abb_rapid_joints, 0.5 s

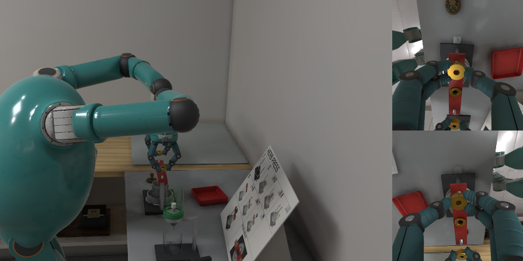R joints 102 65 -79 128 98 -81 -81, 355 -138 974, 0 1 -100, -97 26 0, 17, tips 0 -18 145, 12 16 145, -12 17 146. L joints 105 39 -78 106 -83 85 73, 392 2 974, 0 0 -100, 96 -27 0, 17, tips 0 18 145, 12 -18 146, -12 -16 145. Torso joints 468. Base. Camera -222 -1668 1655, 39 86 -32, 92 -40 5
T_ROB_R: MoveAbsJ [101.7,65.0,-79.4,127.7,98.4,-81.3,-81.0], vmax, fine, tool0;
T_ROB_R: g_MoveTo 17.0;
T_ROB_R: Set_thumb [0.0,-17.7,144.6];
T_ROB_R: Set_index [11.5,16.1,145.4];
T_ROB_R: Set_middle [-11.5,16.8,146.4];
T_ROB_L: MoveAbsJ [105.2,38.9,-77.9,106.1,-82.7,85.2,73.5], vmax, fine, tool0;
T_ROB_L: g_MoveTo 17.2;
T_ROB_L: Set_thumb [0.0,17.6,144.7];
T_ROB_L: Set_index [11.5,-17.6,145.8];
T_ROB_L: Set_middle [-11.5,-15.8,145.5];
Set_torso [467.7];
Set_base [0.0,0.0,0.0];

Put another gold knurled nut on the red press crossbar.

T_ROB_R: MoveAbsJ [100.5,65.1,-80.0,128.4,96.7,-80.5,-80.5], vmax, fine, tool0;
T_ROB_R: g_MoveTo 1.6;
T_ROB_R: Set_thumb [0.0,-2.7,138.6];
T_ROB_R: Set_index [11.5,5.1,141.4];
T_ROB_R: Set_middle [-11.5,4.8,141.4];
T_ROB_L: MoveAbsJ [103.9,38.3,-78.8,106.4,-84.4,84.1,74.0], vmax, fine, tool0;
T_ROB_L: g_MoveTo 1.8;
T_ROB_L: Set_thumb [0.0,-4.5,134.7];
T_ROB_L: Set_index [11.5,3.4,136.8];
T_ROB_L: Set_middle [-11.5,-0.8,139.5];
Set_base [0.2,0.0,0.0];
